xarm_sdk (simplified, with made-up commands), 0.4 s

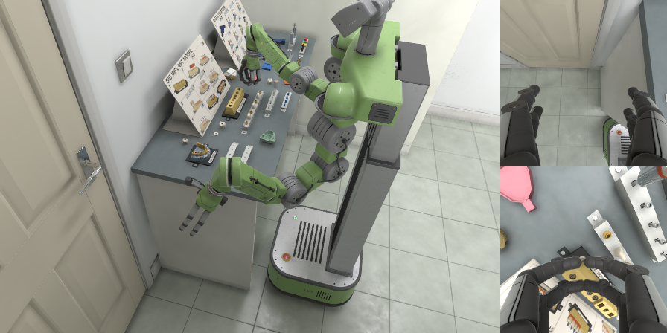R 502 -382 75, 7 10 -99, -81 58 0, 2, tips 18 -10 131, 18 9 131, -18 6 130, -18 -6 130. L 443 459 127, 46 0 -89, 0 -100 0, 126, tips 18 74 147, 18 -74 147, -18 -74 147, -18 74 147. Base. Camera 116 1126 1085, 16 -68 -71, -96 -26 3
right.set_servo_cartesian([502.3, -382.1, 75.4, 179.9, 6.7, -125.4])
right.set_gripper_position(17)
right.move_thumb(18.2, -9.9, 131.0)
right.move_index(18.4, 8.6, 131.1)
right.move_middle(-18.4, 5.7, 129.7)
right.move_ring(-18.4, -6.1, 129.6)
left.set_servo_cartesian([442.9, 459.1, 126.7, 180.0, -27.4, -0.1])
left.set_gripper_position(850)
left.move_thumb(18.4, 74.0, 146.6)
left.move_index(18.4, -74.1, 146.5)
left.move_middle(-18.4, -74.1, 146.5)
left.move_ring(-18.4, 74.1, 146.5)
base.move(0.0, 0.0, 0.0)

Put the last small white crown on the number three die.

right.set_servo_cartesian([524.0, -285.0, 75.1, 179.8, 6.9, -133.0])
right.set_gripper_position(0)
right.move_thumb(18.2, -4.1, 127.5)
right.move_index(18.4, -1.1, 125.6)
right.move_middle(-18.4, -0.6, 125.9)
right.move_ring(-18.4, 0.1, 126.3)
left.set_servo_cartesian([442.8, 459.2, 126.8, 179.9, -27.4, -0.1])
base.move(0.0, -0.1, 0.0)
